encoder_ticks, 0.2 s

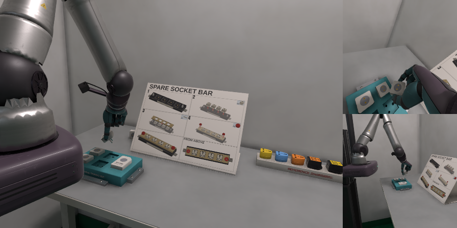R joints -39 35 -31 130 -75 -45 54, 387 175 109, -13 12 -98, 66 75 0, 21, tips 15 22 124, 16 71 125, 7 45 63, -11 43 56, -22 42 51. Torso joints 746. Base. Camera -75 -465 412, 76 59 -28, 62 -78 5
1609,2449,1696,3528,1200,1533,2661,21,15,22,124,16,71,125,7,45,63,-11,43,56,-22,42,51,746,0,0,2048

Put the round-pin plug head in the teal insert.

1702,2506,1703,3445,971,1370,2712,6,16,43,118,18,50,119,7,44,64,-11,43,56,-21,41,52,746,0,0,2048
